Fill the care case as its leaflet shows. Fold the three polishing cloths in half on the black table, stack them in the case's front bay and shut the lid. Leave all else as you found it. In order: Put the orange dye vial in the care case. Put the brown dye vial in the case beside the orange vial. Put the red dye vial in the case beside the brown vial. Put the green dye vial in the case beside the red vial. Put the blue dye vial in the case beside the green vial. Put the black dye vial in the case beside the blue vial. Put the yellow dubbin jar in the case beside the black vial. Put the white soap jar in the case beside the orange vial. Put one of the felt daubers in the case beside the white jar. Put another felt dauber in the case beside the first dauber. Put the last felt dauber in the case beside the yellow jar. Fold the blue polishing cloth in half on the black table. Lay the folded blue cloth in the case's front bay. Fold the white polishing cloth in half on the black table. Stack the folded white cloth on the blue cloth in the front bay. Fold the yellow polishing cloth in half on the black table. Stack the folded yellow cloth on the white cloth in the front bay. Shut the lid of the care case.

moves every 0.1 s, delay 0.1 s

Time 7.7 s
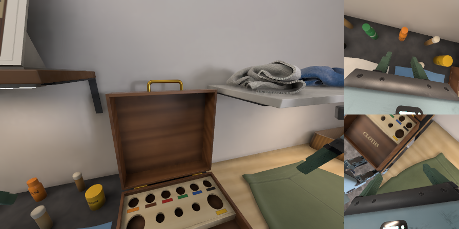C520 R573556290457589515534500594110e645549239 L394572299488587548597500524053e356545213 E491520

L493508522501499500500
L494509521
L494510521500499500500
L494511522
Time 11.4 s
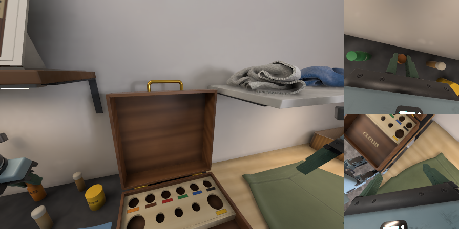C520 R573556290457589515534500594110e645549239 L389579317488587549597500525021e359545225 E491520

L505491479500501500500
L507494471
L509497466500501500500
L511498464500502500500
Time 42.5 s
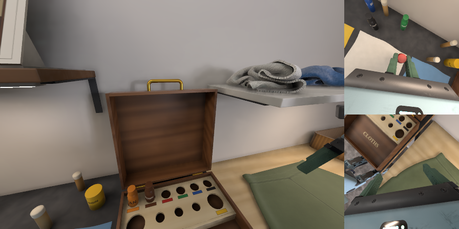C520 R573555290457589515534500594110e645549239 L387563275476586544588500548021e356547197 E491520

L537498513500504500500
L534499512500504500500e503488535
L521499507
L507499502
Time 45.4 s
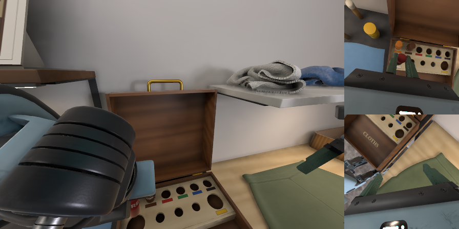C520 R573555290457589515534500594110e645549239 L480564299492586550599500517021e410522275 E491520

L533505515500504499500
L524505521501504499500
L515506526501504500500
L507507526500503500500
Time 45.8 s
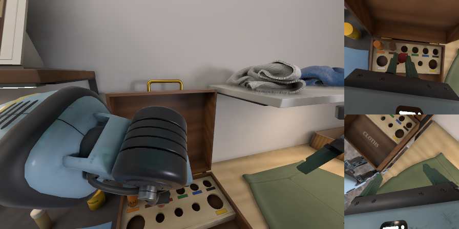C520 R573555290457589515534500594110e645549239 L492566306494586550599500512021e418523278 E491520

L503509522500502500500
L501509514
L499508507
hold
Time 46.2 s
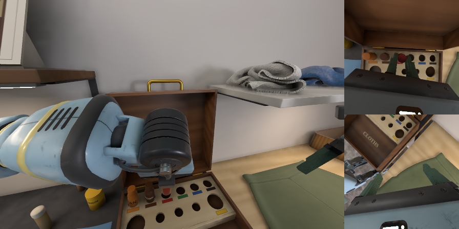C520 R573555290457589515534500594110e645549239 L494570315496586550600500508021e420527280 E491520

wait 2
L500500500
hold
L500502500
L500503499
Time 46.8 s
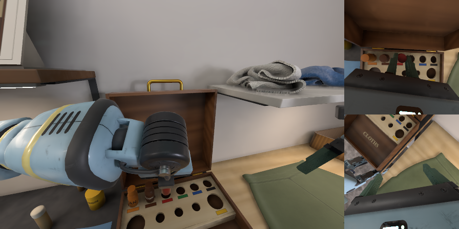C520 R573555290457589515534500594110e645549239 L494570316496586550600500509021e420527280 E491520

L500504499
L499504499
hold
L500501500
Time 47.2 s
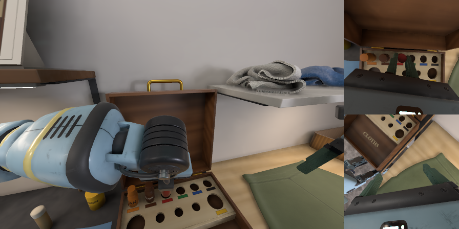C520 R573555290457589515534500594110e645549239 L494572315496586550600500509021e420528280 E491520

hold
hold
L500501500
L500502500
L500504500
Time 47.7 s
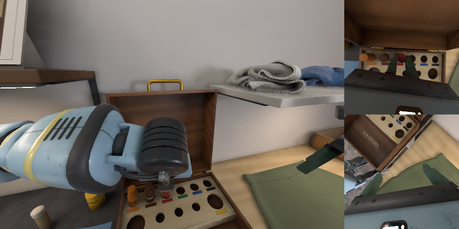C520 R573555290457589515534500594110e645549239 L494573315496586550600500509021e420528280 E491520

L500505500
L500506500
L500508500
L500509499
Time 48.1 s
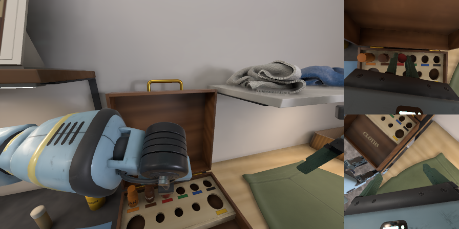C520 R573555290457589515534500594110e645549239 L494576316496586550600500509021e420530281 E491520

L500509500
L500507500
L500505500
L500503500
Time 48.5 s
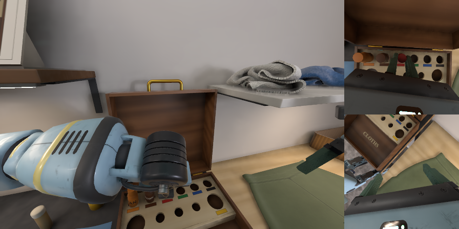C520 R573555290457589515534500594110e645549239 L494579315496586551600500509021e420531281 E491520

L500502500
hold
hold
L500502500499500500515
hold
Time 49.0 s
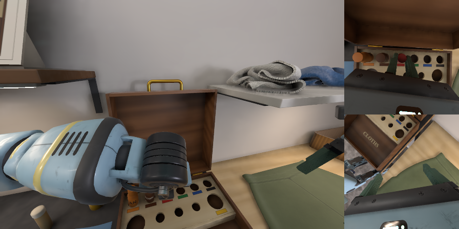C520 R573555290457589515534500594110e645549239 L494579315496586551600500509021e420532281 E491520

hold
hold
hold
hold
L500495498
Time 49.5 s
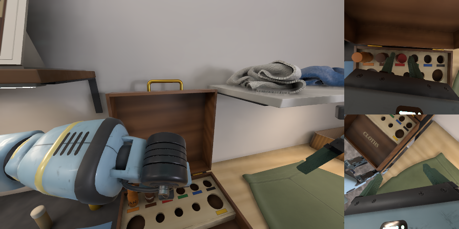C520 R573555290457589515534500594110e645549239 L494579315496586550600500509036e420532281 E491520

L501490496501501499500
L501483492
L499479488
L492482485500498500500
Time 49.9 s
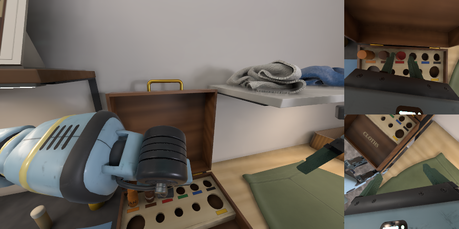C520 R573555290457589515534500594110e645549239 L494572312497586551600499508036e419528280 E491520

L483489484500497500500
L469494485500496500500e473493489
L458496486500496500503
L450497486500496500500
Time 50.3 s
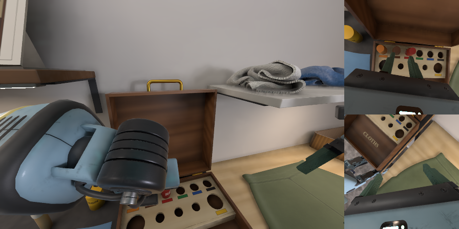C520 R573555290457589515534500594110e645549239 L484569306495586551599499512037e412526277 E491520

L448498487499497501500
L450499487499497501500
L454499487500496500500
L457500487500496500500
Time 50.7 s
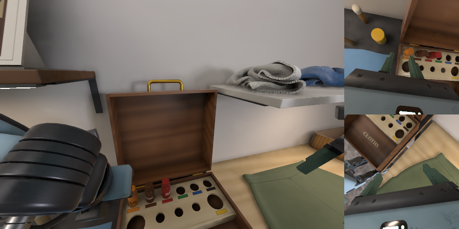C520 R573556290457589515534500594110e645550239 L459568300492586551598499518039e388528264 E491520

L458500487499496500500e466504468
L458500487499496500500
L458500487500496500503
L458501488500496501500
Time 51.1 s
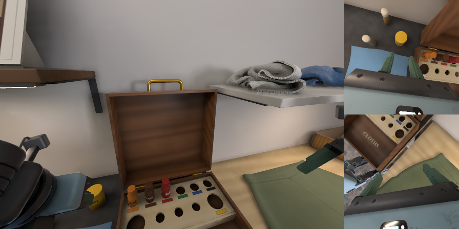C520 R573555290457589515534500594110e645549239 L443568294489586550597499523039e376530253 E491520

L457501489500496501500
L457500491500496500500
L457500493500496500500
L458501496499497500500
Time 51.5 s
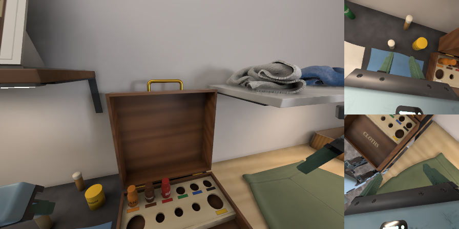C520 R573555290457589515534500594110e645549239 L422568290486586549596499529042e361538231 E491520

L457501499499497500500
L455501502500496500500
L453502504500496501503
L451503506500496501500
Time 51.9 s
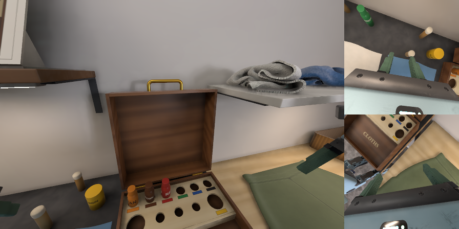C520 R573555290457589515534500594110e645549239 L402569290484586547594499534045e356544214 E491520

L450503507501496500500
L452504509501496500500
L454504510500496501500
L458505511500496501500
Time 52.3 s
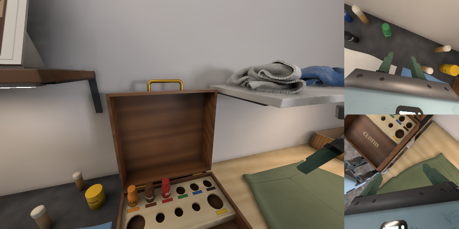C520 R573555290457589515534500594110e645549239 L381571294481586547592499540045e355547205 E491520

L462507512500496500500
L468509514500497500500
L475511516500497501500
L482515519
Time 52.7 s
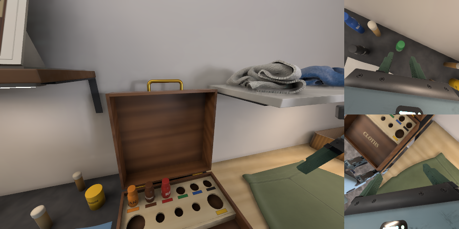C520 R573555290457589515534500594110e645549239 L366575300478586545590499544045e355548205 E491520

Re500500499 L489518519e500498510
L494515515501500500500
L497509510
L499505505
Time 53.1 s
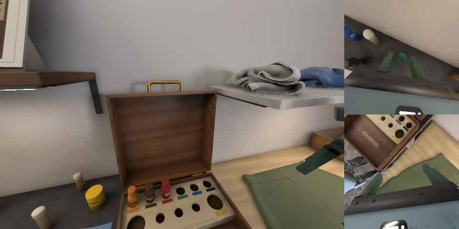C520 R573556290457589515534500594110e645550239 L363582307478586546590499545045e356549209 E491520

hold
hold
L500500499
L500500499500500500496
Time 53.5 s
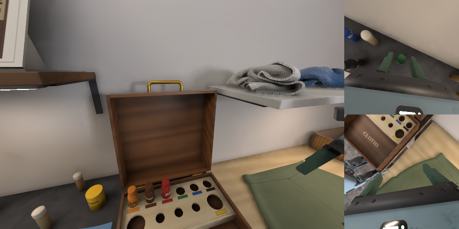C520 R573556290457589515534500594110e645550239 L363582307478586546590499545045e356549209 E491520

hold
L500500500500500500496
hold
L500500500500500500496
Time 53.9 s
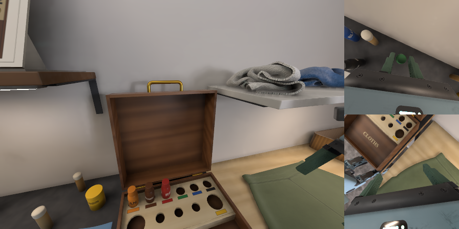C520 R573556290457589515534500594110e645550239 L363582307478586546590499545037e356549209 E491520

hold
L500500500500500500496
hold
L500500500500500500496
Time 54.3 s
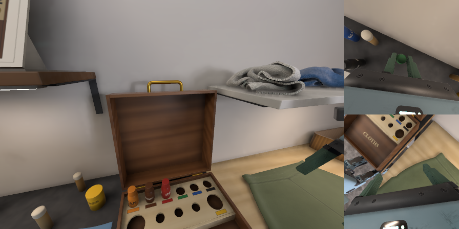C520 R573556290457589515534500594110e645550239 L363582307478586546590499545029e356549209 E491520

hold
L500500500500500500496
hold
L500501500500500500496
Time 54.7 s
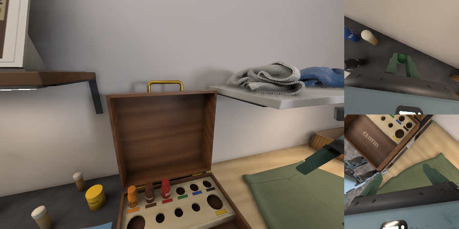C520 R573556290457589515534500594110e645550239 L363582307478586546590499545022e355549209 E491520

hold
L500501500500500500496
hold
L500501500500500500505
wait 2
L500497499499500499500
L501492498
L504488494
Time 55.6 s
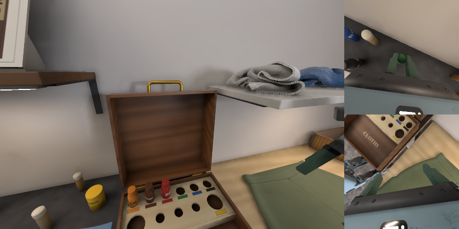C520 R573556290457589515534500594110e645550239 L363581307478587545590499545021e356548209 E491520

L508487488
L513489478499501500500
L517492470
L521493467500502500500
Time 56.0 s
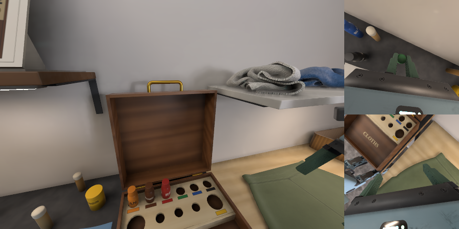C520 R573556290457589515534500594110e645550239 L367576299479587545590500544021e355548203 E491520

L524494468
L526492474500502500500
L528490481499503500500
L531487486499503499500
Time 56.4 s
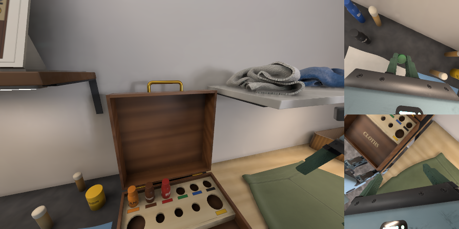C520 R573556290457589515534500594110e645550239 L378573287480586546591500541021e355548197 E491520

L534486487500503499500
L536487490500503500500
L536488493500503500500
L536491497499503500500
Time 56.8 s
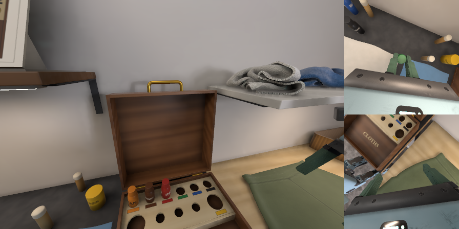C520 R573556290457589515534500594110e645550239 L393567282482587547593500537021e355546203 E491520

L536493501499503500500e503487530
L537494506500503500500e504483533
L537494509500503500500
L537496510500503499500
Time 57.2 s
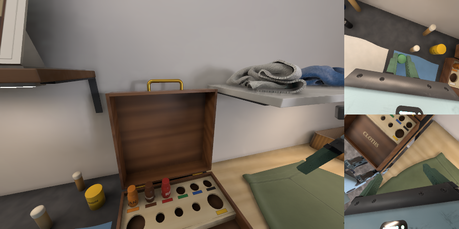C520 R573555290457589515534500594110e645548238 L409563282484587547594500533021e358539218 E491520

L537498510500503499500
L537499509500503500500
L537500509500503500500e518485538
L537500509500503500500e519484535
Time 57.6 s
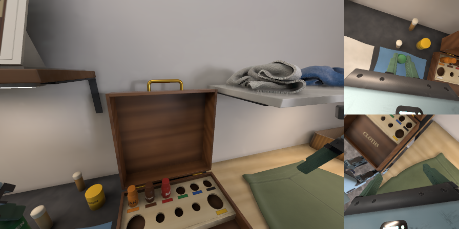C520 R573555290457589515534500594110e645548238 L425562287486587548596500529021e364533236 E491520

L537500508500503500500
L537500508500503500500
L537500508500503499500
L537501508500503499500
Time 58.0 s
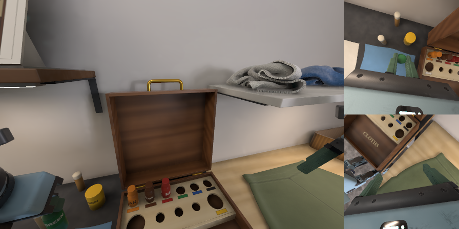C520 R573555290457589515534500594110e645548238 L442562290488587548597500524021e375527251 E491520

L536501508501503500500e529489528
L536501508501503500500e530488525
L537500508500503500500
L537501508500503500500
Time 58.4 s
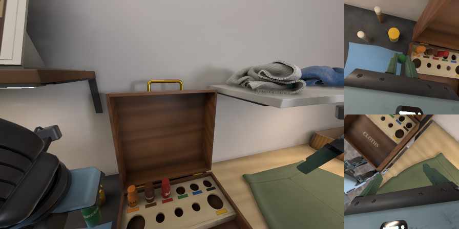C520 R573555290457589515534500594110e645549238 L458563294490586549598500520021e389523263 E491520

L537501509500503500500
L536501510500503499500
L536501510501503499500
L537501510501503500500
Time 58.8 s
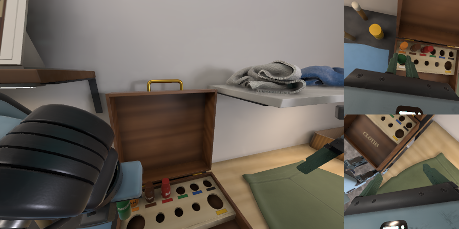C520 R573555290457589515534500594110e645549238 L474563298492587549599499516021e403521272 E491520

L539501510500503500500e536496514
L541502511500503500500e537496512
L541503511500503500500e537498511
L538503513501504500500
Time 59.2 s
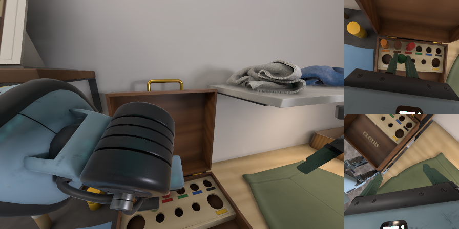C520 R573555290457589515534500594110e645548238 L492564302494587550599500512021e420520278 E491520

L532504516501504499500
L523505521500503499500
L514505526500503500500
L507507526
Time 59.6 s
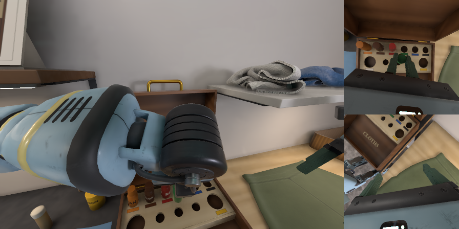C520 R573556290457589515534500594110e645549239 L504566311497587550600500507021e430522280 E491520

L504508522501502500500
L501509514
L499508506500500499500
L499504502
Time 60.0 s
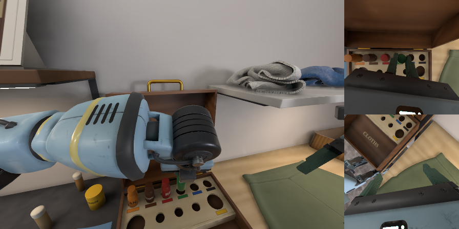C520 R573556290457589515534500594110e645549238 L506570318498586550600500505021e431525281 E491520

hold
L500500500
hold
L500501500
L500502500
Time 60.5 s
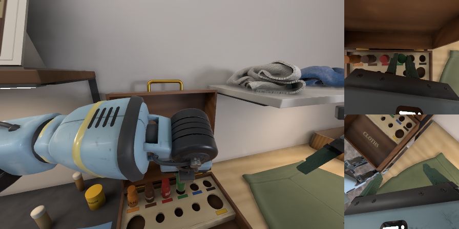C520 R573555290457589515534500594110e645549239 L506570319498587550600499505021e431526282 E491520

L500504499
L500505499
L499504500
L499502500
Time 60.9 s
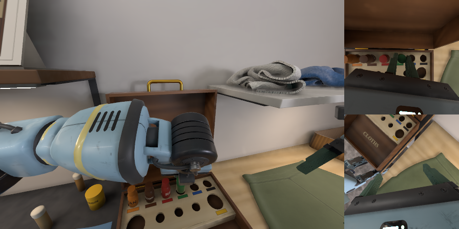C520 R573556290457589515534500594110e645549239 L506572319498587550600499505021e430527282 E491520

hold
hold
L500501500
L500502500
L500504500
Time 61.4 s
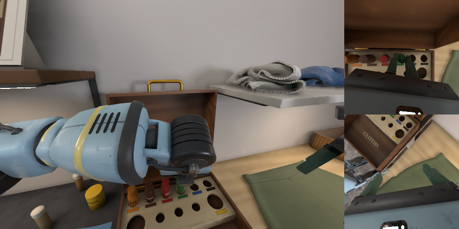C520 R573556290457589515534500594110e645549239 L505573319498587550600499505021e430527282 E491520

L500505500
L500506500
L500507500
L500509500
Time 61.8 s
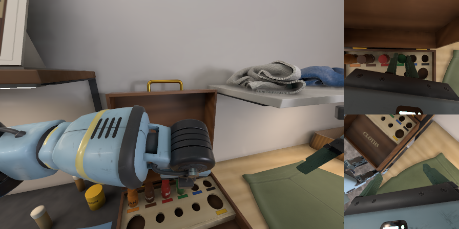C520 R573556290457589515534500594110e645549239 L505576319498586550600499505021e430528282 E491520

L500509500
L500508500
L500505500
hold
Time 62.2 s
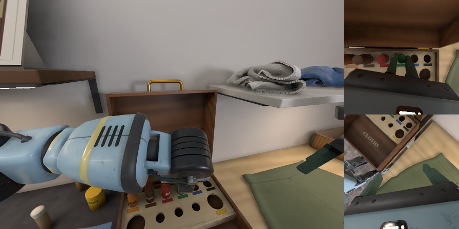C520 R573555290457589515534500594110e645549239 L505579319498586550600499505021e430530283 E491520

L500503500
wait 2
L500503500499500500515
hold
L500501500500500500500
